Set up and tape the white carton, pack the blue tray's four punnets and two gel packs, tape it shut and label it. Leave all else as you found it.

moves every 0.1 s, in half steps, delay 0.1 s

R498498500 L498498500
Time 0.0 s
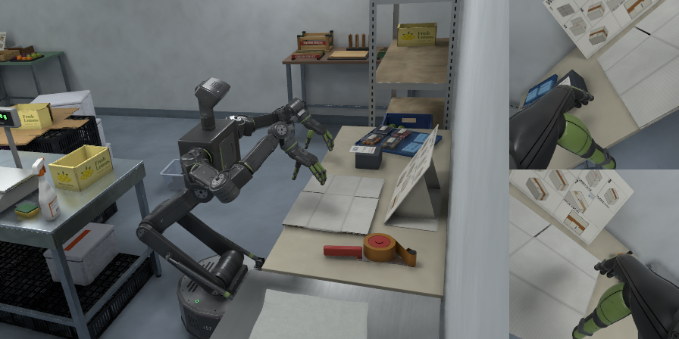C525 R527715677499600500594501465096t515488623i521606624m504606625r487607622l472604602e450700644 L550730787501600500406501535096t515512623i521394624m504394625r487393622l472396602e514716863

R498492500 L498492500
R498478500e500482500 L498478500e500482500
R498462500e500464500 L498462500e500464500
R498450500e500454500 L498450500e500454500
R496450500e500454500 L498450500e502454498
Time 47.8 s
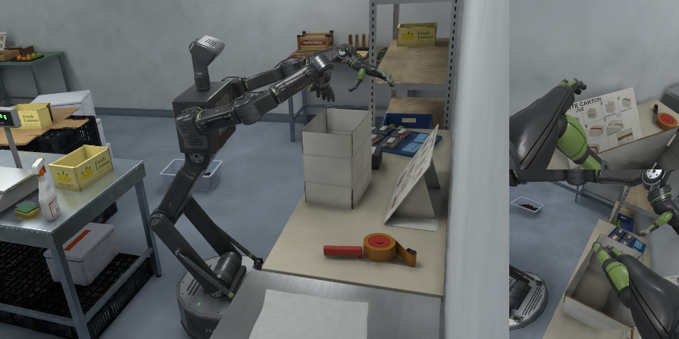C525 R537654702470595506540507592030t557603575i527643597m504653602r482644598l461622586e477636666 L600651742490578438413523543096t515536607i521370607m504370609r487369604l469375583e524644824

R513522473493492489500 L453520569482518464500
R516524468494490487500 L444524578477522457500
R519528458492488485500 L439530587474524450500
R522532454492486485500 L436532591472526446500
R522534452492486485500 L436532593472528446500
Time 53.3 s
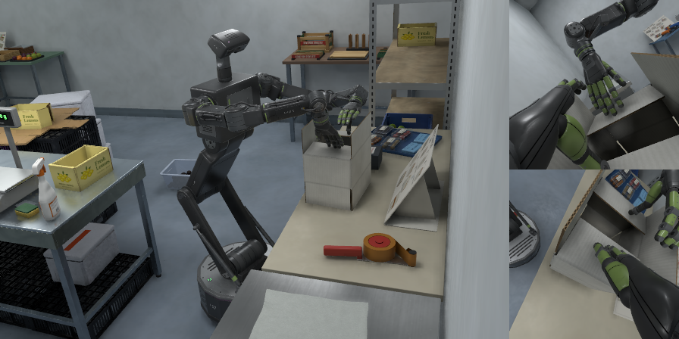C525 R541696691481594472554534577030t555604575i527644596m504655600r482645597l460623585e466650685 L571690725478583449533555577096t515537605i521370607m504370609r488369605l469375583e563689832

R464468467502504498500m502503497 L487536488517506492500t500498502
R442432445509510493500m501499503e444476465 L491516495511504495500
R432414445516514488500e428474461 L492506497506502497500
R432416465518518484500m499496505e420480462 L492506497507502495500
R439432507521526480500m499498502e408492463 L493516495515502492500
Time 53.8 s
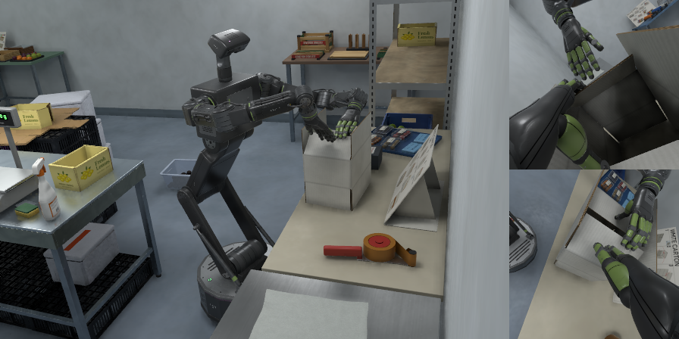C525 R530683682485597481562524574031t555604575i527644596m506656599r482645597l460623585e454646678 L569698723482591463539541582096t515537606i521370607m504369608r488369605l469375583e564686826

R444452544525534475500m499498502e394506463 L493524493526502487500
R451482569526540471500 L493534493534502482500e505468460
R458506579526544467500 L495540495539502479500e504462454
R471524585523546462500 L496536498534502482500
R486534585521546462500 L498532502528500487500m501502501
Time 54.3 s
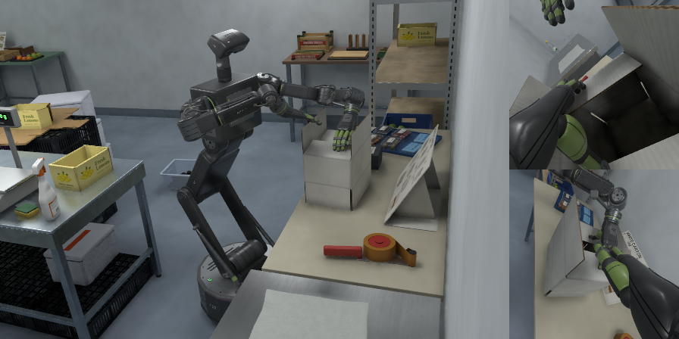C525 R517677697510599504587490549030t555604575i527644596m505654602r482645597l460623585e425649669 L568705722496599490545511589096t515537606i521369607m504368607r488369605l469375583e565679818

R499544574516538468500 L500524504517500492500i500501500m501503502
R507552557509530473500 Lm501504503
R508554537506518483500 L501510504m501505504
R506548517 Lm501506504
R510538499
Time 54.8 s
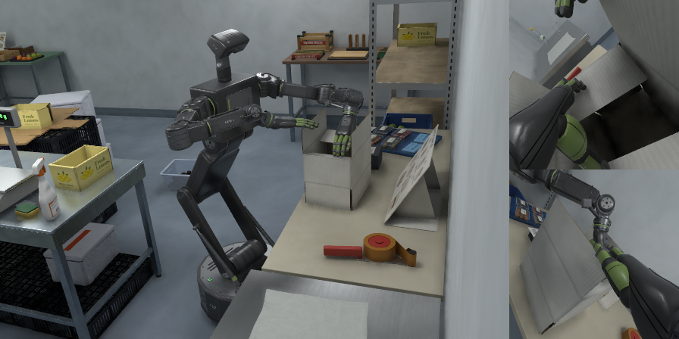C525 R518689712535593508591464521030t555604575i527644596m505654602r482645597l460623585e412656668 L568707722500600499545501589096t515537606i521371607m504366606r488369605l469375583e565676813

R515528494 Lm500507505
R528516487500500500500 Lm500508505
R541508479
R547510476i499499502 Lm500508505
R547514478 Lm501508505
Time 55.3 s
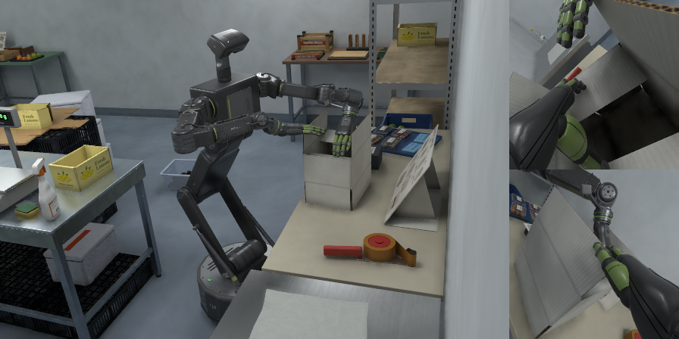C525 R526695708535593508591464522030t556604575i527644596m505654602r482645597l460623585e417660667 L568707722501600499545501589096t515536606i521371607m504369607r488369605l469375583e565676813

R541518481i499498502
R536524482
R530526486500502502500t496501500e526504501
R524524489 Lm501504502
R515518492t495501501i501499501 Lt502498501m501503502
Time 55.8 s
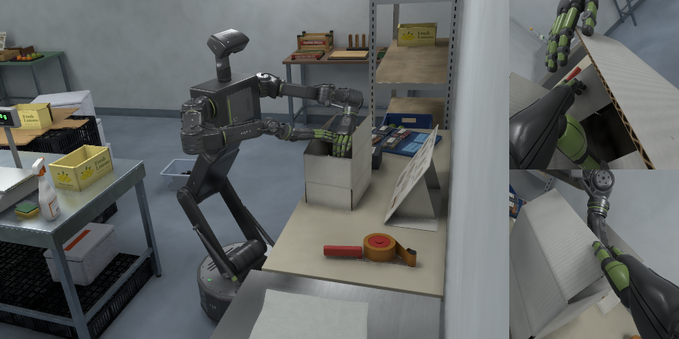C525 R535699704536593509590462521030t559603573i526643597m505654602r482645597l460623585e425661668 L568707722501600499545501589096t514536606i521371607m504372609r488369605l469375583e565676813

R506512497t497501502 Lm501502502
Lt503498501
Rt496501503i501499501 Lm501501501
Rt493501503 Lt503499502
Rt492501503i501499502 L507498521
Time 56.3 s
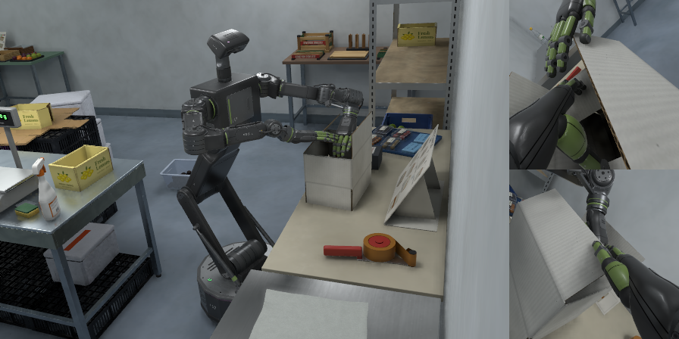C525 R537700703536593509590462521030t558603573i527643597m505654602r482645597l460623585e427662668 L568707722501600499545500589096t515536606i521371607m504372610r488369605l469375583e565676813

Ri501500501 L519484545m500500501
L525460556m500500501
Rt493501502i501500500 L526436552m500501500
Ri501499501 L521408541t500501499m500501500
R498508498 L514382530t499501499m499500499
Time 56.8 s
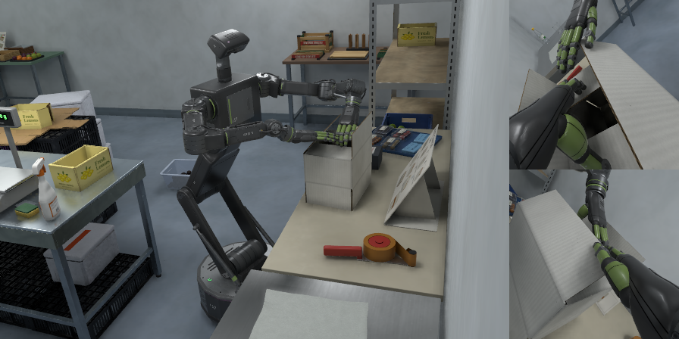C525 R537700703536593509590462521030t556604574i527644597m505654602r482645597l460623585e427662668 L574697733501600500545500589096t517535608i521371607m505371610r488369605l469375583e567673820

R505522495i501500500 L512398530t498501498m499498498
R513544492t493501502i501499500 L516434536e504462513
R513562494i501499501 L521464543
R502572498t493501503 L523476545
R492550501t495500503i501499502 L524482549
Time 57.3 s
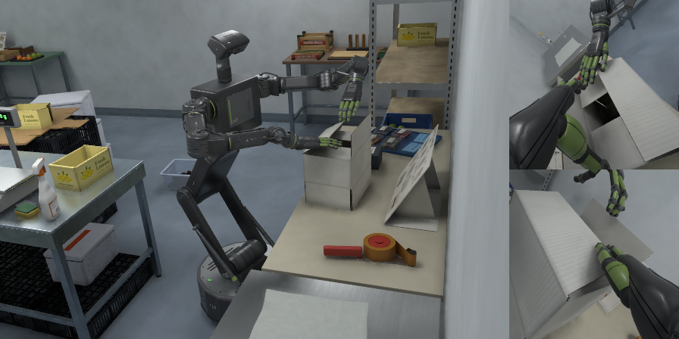C525 R540709702536593509590463521028t551606573i527644596m505654602r482645597l460623585e429666668 L578678742501600500545500589096t515536606i521371607m504370608r488369605l469375583e568663824

R486526502t498499503 L524486553
R479472506t500498503i500499501e492480499 L515492540
R474418511t502498503i500500499e486454496 L504496517
R472392517498502500500t503498502i500500499e484444496 Le502500496
R471402523500504502500t505498500
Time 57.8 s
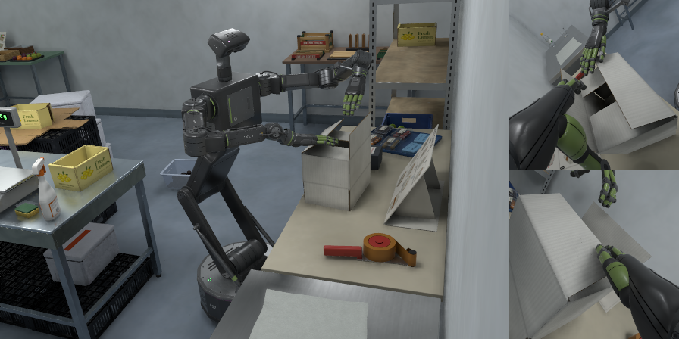C525 R536702704536593508591463521029t550605577i527643597m505653602r482645597l460623585e426664668 L583676751501600500545500589096t515536606i521371607m504370608r488369605l469375583e568661831

R488404547499516506500t502500499e522468503
R507412575499534510500t504500498e571464513
R514434568499534508500
R508468533
R501490508500504500500t500500499
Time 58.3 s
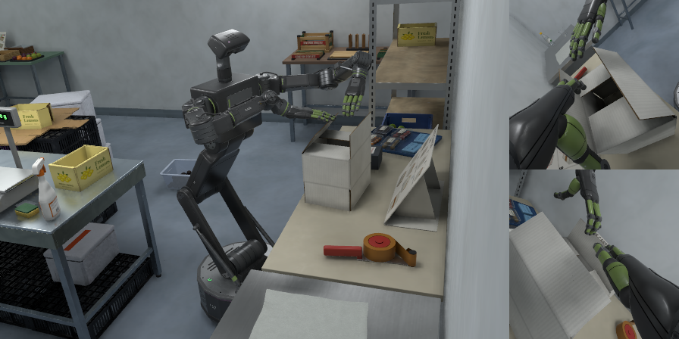C525 R535681717531595501595469502030t555604575i527643597m504653602r482645597l460623585e435653670 L583676752500600500545500589096t515536606i521371607m504370608r488369605l469375583e568662831

L494496497500500500500
hold
R496498500
hold
hold
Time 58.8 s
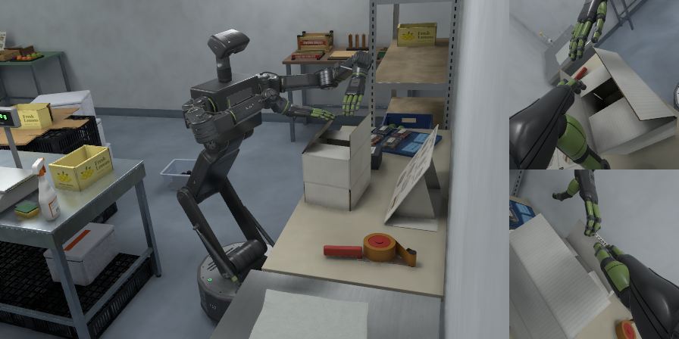C525 R535681716531595501595469501030t555604574i527643597m504653602r482645597l460623585e436652670 L583676751500600500545500589096t515536606i521371607m504370608r488369605l469375583e568662831

L500500502
hold
hold
R504500502
R537502513498506498500
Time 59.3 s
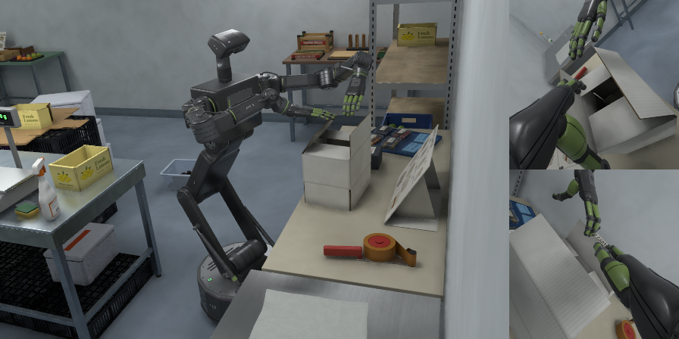C525 R535681717531595501595469502030t555604574i527643597m504653602r482645597l460623585e436652670 L583676751500600500545500589096t515536606i521371607m504370608r488369605l469375583e568662831

R570506521499514496500
R585508514500518496500 L500498502
R587508499500520496500
R589510477500522496500
R587514460500524498500e564506536
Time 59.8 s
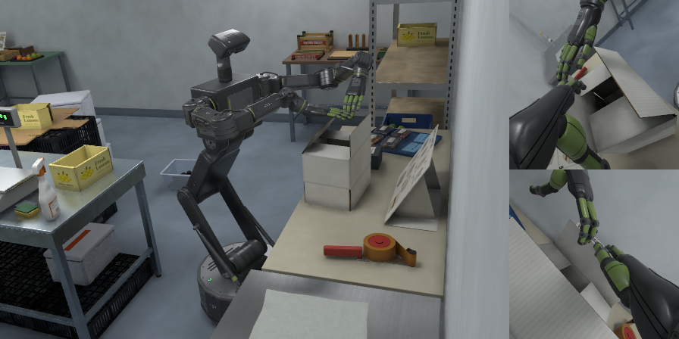C525 R556683718533594496594467488030t555604574i527643597m504653602r482645597l460623585e453654676 L584676752500600500545500589096t515536606i521371607m504370608r488369605l469375583e568662831

R558522467498518498500
R524528485499510496500
R498534498
R485534506
R470526512498500498500
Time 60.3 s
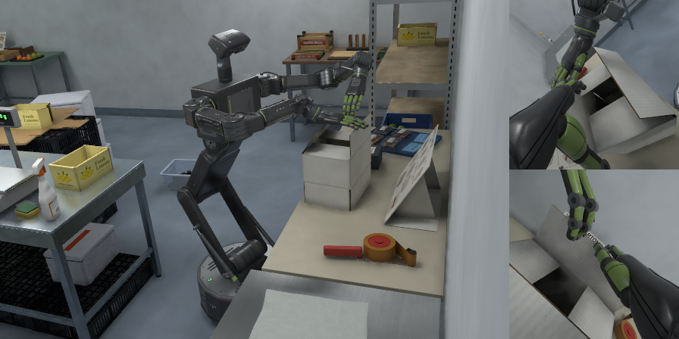C525 R566691713534594492591465478030t555604574i527643597m504653602r482645597l460623585e462658681 L583676751500600500545500589096t515536606i521371607m504370608r488369605l469375583e568662831

R459520521498500498500i499499501l500499501
R448520526i499499502l500499501
R444518529i500499502e483504490
R442514533504502513500r501499501e491490495 Le500498498
R443512535507504521500i500497505l500497505e500484500
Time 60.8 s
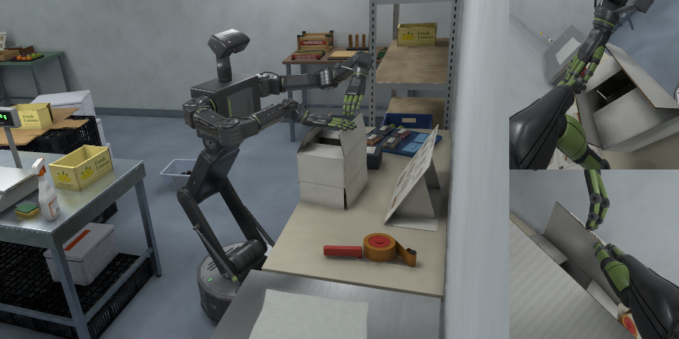C525 R555694719536593491590462479032t555604574i527647592m504654601r482646596l460625582e457661678 L583676752500600500545500589096t515536606i521371607m504370608r488369605l469375583e568662831

R456518533506506519500i500496506m500498502r501498502
R470526529505508511500l500497504
R485538520503506506500i500495507m500498502r501498502l500496505
R499550512501504504500i500494508l501494506
R503568508501502504500i501493508m501498502l501494507
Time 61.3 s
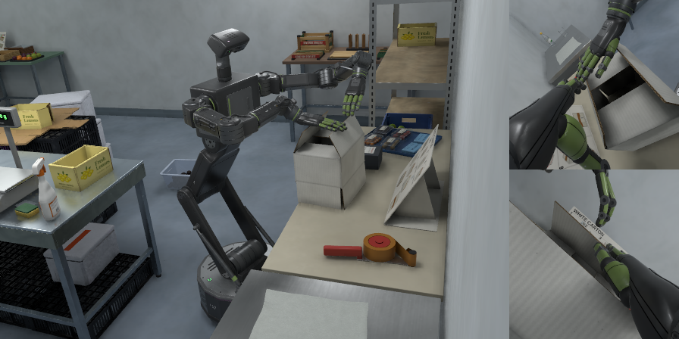C525 R548696725532594490590466473032t555604574i526648591m503653601r482645597l459626581e459660679 L583676752500600500545500589096t515536606i521371607m504370608r488369605l469375583e568661831

R507586507503502504500i501493509r501498503l502493508
R510602503502502502500t500501500i501494506m501500500r500501500l502493508e507558509
R512596503499500494500t500500501i501496504m500501499l501497502e503558508
R506564503499500494500i500500499m500502499l500500499
R494528503500498498500t505497502i500502497l500501497
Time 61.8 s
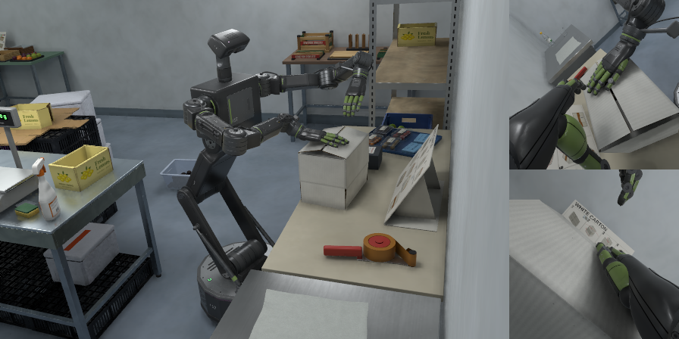C525 R551713726539591487586459471025t551606573i527640600m505653602r483645598l461619590e460672681 L584676751500600500545500589096t515536606i521371607m504370608r488369605l469375583e568662830

R480480500501494504500t505497502i499503497l500501497
R468432494503492508500t505497503m500500499l500501497e475448477
R458376485503488510500t504497502i500501499m500501498l499502496e463408471
R452350482503486512500t502498502m500500499l499503494e453390474
R463394491503490508500t499500500l499504494
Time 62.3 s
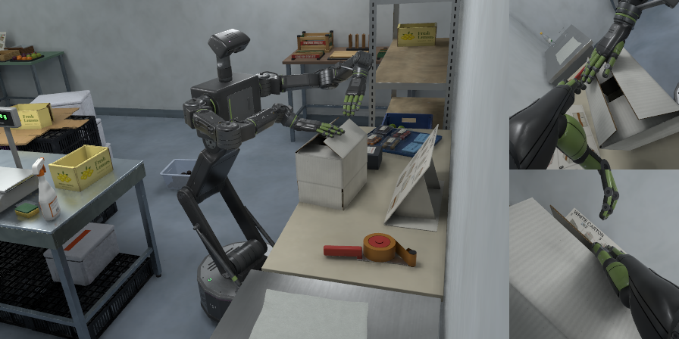C525 R545696724536593490590463476031t558602575i527643597m505654601r483645598l461620589e455664677 L584676752500600500545500589096t515536606i521371607m504370608r488369605l469375583e568661831

R484460500t497502499m500499501l499502497
Rt498501499
Rt499501499
hold
hold
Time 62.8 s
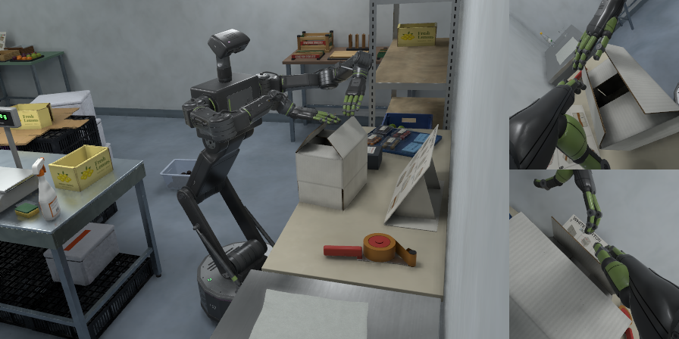C525 R542687723534594492591465478030t555604575i527643597m505653602r483645598l460623585e451654675 L584676752500600500545500589096t515536606i521371607m504370608r488369605l469375583e568662831

R494498499
hold
hold
hold
R501498494 L508496503510486503500t500493508i500512510m500512510r500513510l503510510
R501498488 L519492508517470506500t500488510
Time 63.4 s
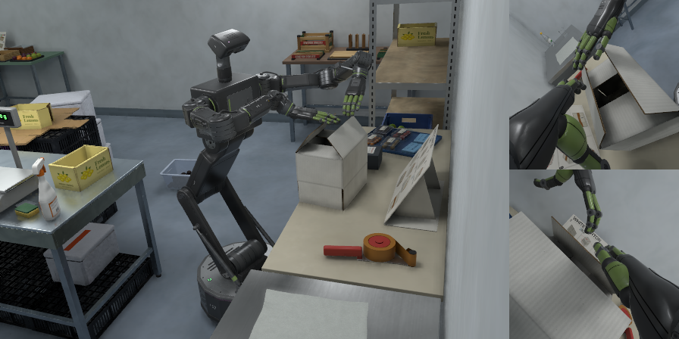C525 R542687723534594492591465478029t556604574i527643597m505653602r483645598l460623585e451654675 L583676752500600500545500589096t515536606i521371607m504370608r488369605l469375583e568662831

R501498488500502500500 L523490509521464509500i500511509m500512509r500513510l502509509
R501498488 L525492509523462509500t500492505i500512508m500512508r500512508l501508507
R503496488 L527492513523458507500t500495503i500512507m500511507r500512507l500509507
R503496488500500502500 L528492518525456507500i500512507m500511506r500513505l500510508
R503496490 L532492522526452505500t500496502i500512504m500512503r500512502l500510507
